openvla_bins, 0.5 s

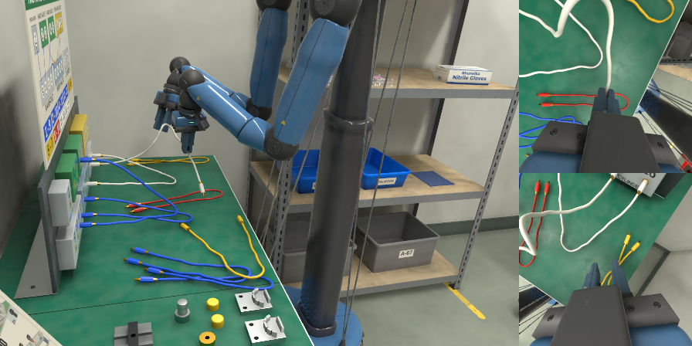R -349 -162 1508, -30 95 -1, -85 -26 46, 24. L -229 -79 1341, -16 81 57, 90 -11 42, 5. Base. Camera 613, 7 -92 -39

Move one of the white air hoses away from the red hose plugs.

128 128 128 128 128 128 66 138 185 157 102 161 132 1 128 128 128
